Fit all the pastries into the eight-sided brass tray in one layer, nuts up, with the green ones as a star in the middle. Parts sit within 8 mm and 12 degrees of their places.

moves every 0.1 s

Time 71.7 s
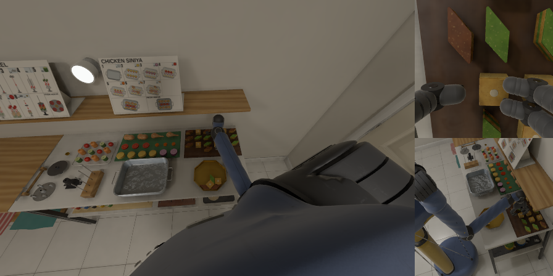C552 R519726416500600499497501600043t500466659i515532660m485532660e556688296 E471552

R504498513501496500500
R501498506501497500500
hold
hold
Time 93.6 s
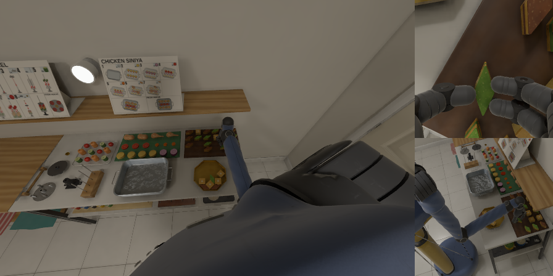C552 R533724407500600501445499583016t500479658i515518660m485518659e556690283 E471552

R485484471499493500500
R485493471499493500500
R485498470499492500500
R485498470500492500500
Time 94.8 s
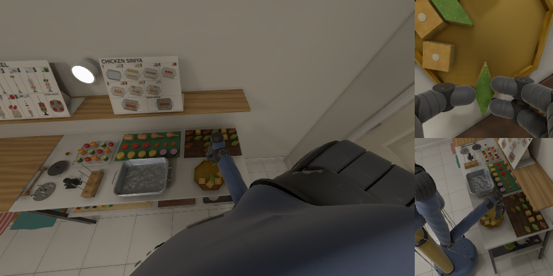C552 R514720371501600500421500561016t500479658i515518660m485518659e562691256 E471552

R486499470500492501500e506498480
R486498470500493501500e506497481
R485499470500493500500
R485499471499493500500
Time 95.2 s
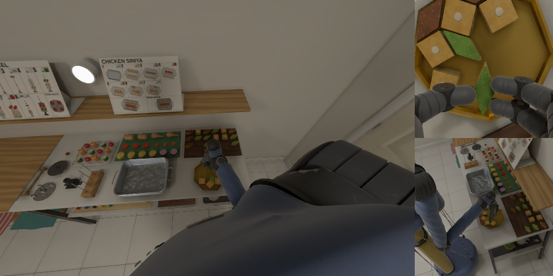C552 R508720359500600501414500552016t500479658i515518660m485518659e566690248 E471552

R485499471499493500500
R485499471500493501500
R488499476500492501500
R491499482499493501500
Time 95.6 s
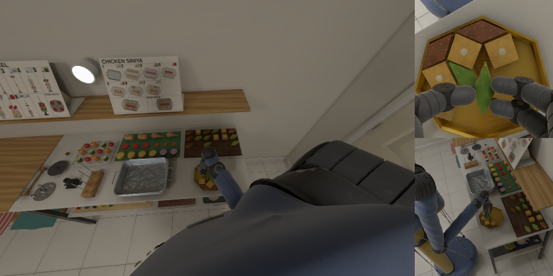C552 R502720348500600501409500542016t500479658i515518660m485518659e570688242 E471552

R495499490499496500500
hold
hold
hold
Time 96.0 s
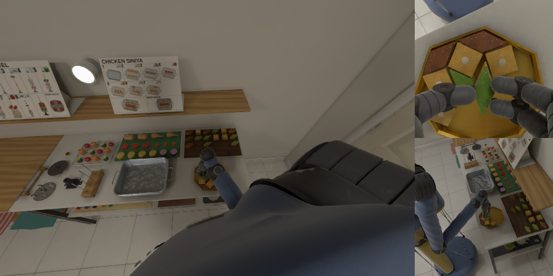C552 R501720345500600500408500539016t500479658i515518660m485518659e570688241 E471552

R499503497
R500507497500501500500
R500509497
R500510498
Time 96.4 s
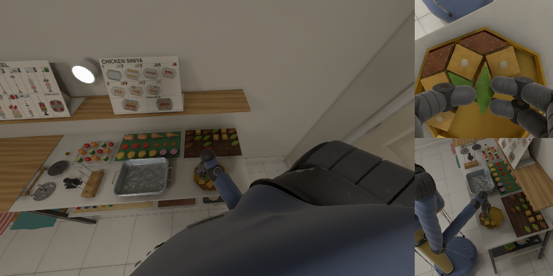C552 R501723345500600500408500540016t500479658i515518660m485518659e570688240 E471552

R499511498
R500510498501501500500
R500507498
R500505498
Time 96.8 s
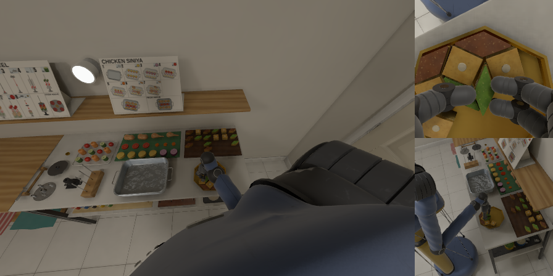C552 R501727345500600500408500540016t500479658i515518660m485518659e571688238 E471552

hold
hold
hold
Rt500502499i500498499m500498499
R500498499t500500501i500499500m500499500
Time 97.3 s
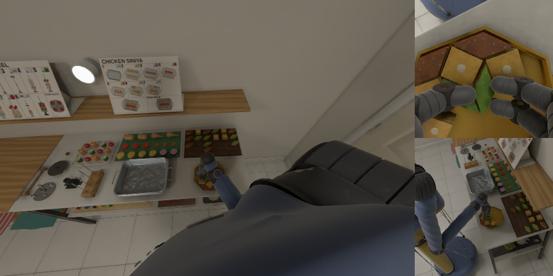C552 R501728344500600500408500540016t500479658i515518660m485518659e571688238 E471552

Rt500498500i500502500m500502500
R499497498t500497500i500503500m500503500
R499494498t500496499i500505500m500505500
R499492500t500495500i500507500m500506500
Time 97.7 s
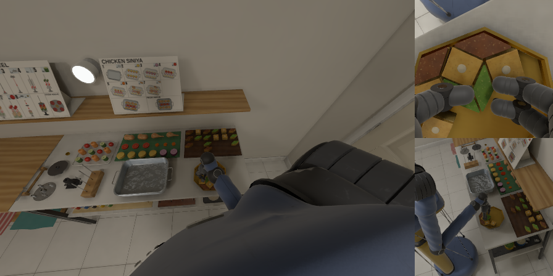C552 R501728344500600500408500540020t500477658i515519660m485520659e571688238 E471552

R495490509500503500500m500505500
R489489519500506500500
R485492526500508500500m500502501
R484497529500508500500
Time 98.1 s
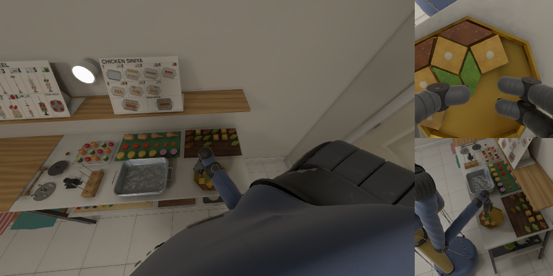C552 R497724351500600500412500547030t500472658i515525660m485525660e567690247 E471552

R484498530500508500500
R484498529500508500500
R484498528500508500500
R484498528501508500500
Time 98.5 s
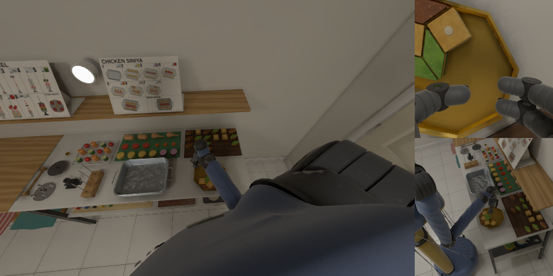C552 R491724364500600499418500557031t500472658i515526660m485526660e559691259 E471552

R484498529501508500500
R484499529501508500500
R483499529500508500500
R484498529501508500500
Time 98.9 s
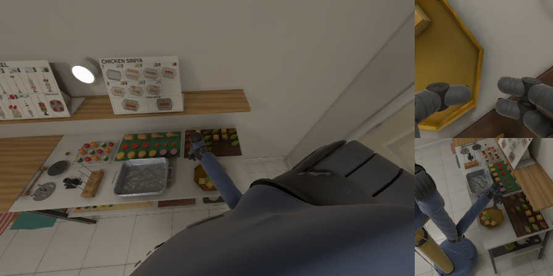C552 R484724377500600499426501567031t500472658i515526660m485526660e552692272 E471552

R484497529501507501500
R484498529501507501500
R484498529501508500500
R484498529501508500500
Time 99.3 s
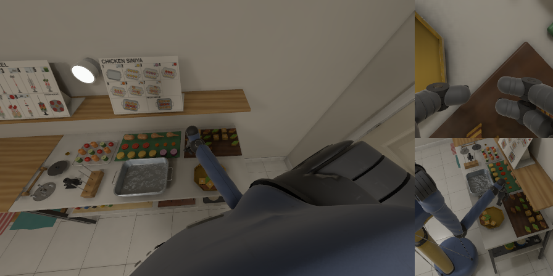C552 R477724390500600500434500575031t500472658i515526660m485526660e545690284 E471552

R484498529500508500500
R484499528500508500500
R484502529501508500500
R484505529501508500500
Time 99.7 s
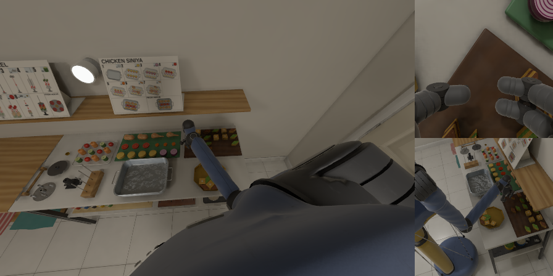C552 R471724401500600499442501581031t500472658i515526660m485526660e538688296 E471552

R484504529501508500500
R485501527501508500500
R489499521501508501500
R493498514501507501500
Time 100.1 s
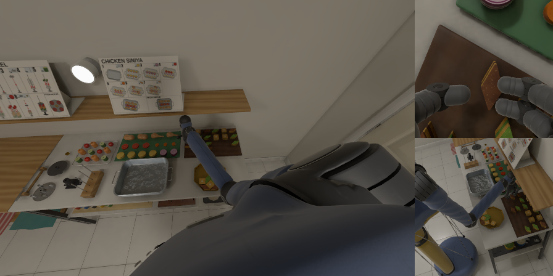C552 R464726414500600499453501588031t500472658i515526660m485526660e531684306 E471552

R496498506501504500500
hold
hold
hold
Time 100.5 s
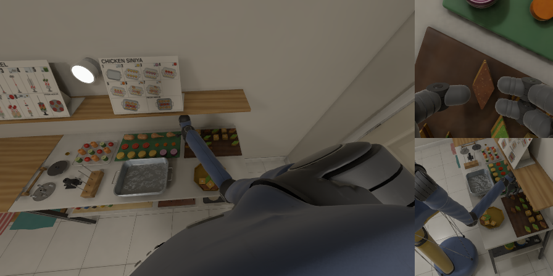C552 R463726416500600500457500590031t500472658i515526660m485526660e531683308 E471552

R499504498
R499508498
hold
R499500499
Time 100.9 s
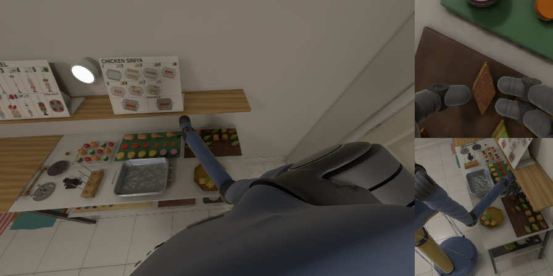C552 R463729415500600500457501590031t500472658i515526660m485526660e530684307 E471552

hold
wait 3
Rt500506501i500496501m500495500
hold
Rt500505500i500495500m500495500
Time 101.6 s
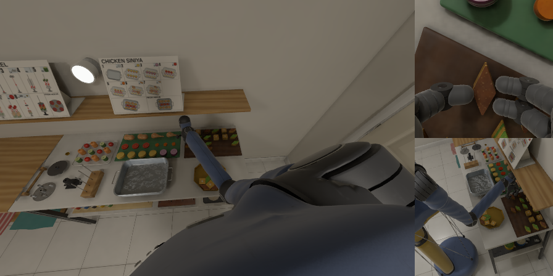C552 R463729415500600500456500590023t500477659i515523661m485522660e530684307 E471552

Rt500503500i500495500m500495500
Rt500502500i500495500m500495500
Rt500498500i500495500m500500499
Rt500500499i500499499m500499499
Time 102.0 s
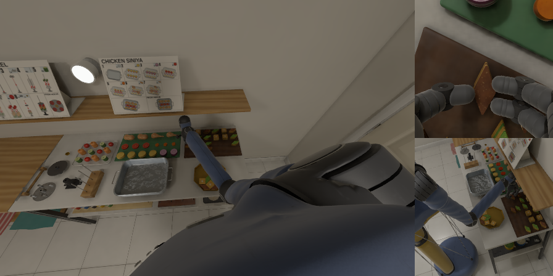C552 R463729416500600500456500590020t500477659i515518661m485520660e530684307 E471552

Rt500502497i500499498m500498498
Rt500503498i500499498m500497499
Ri500499499
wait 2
Rt500504499i500498500m500496499
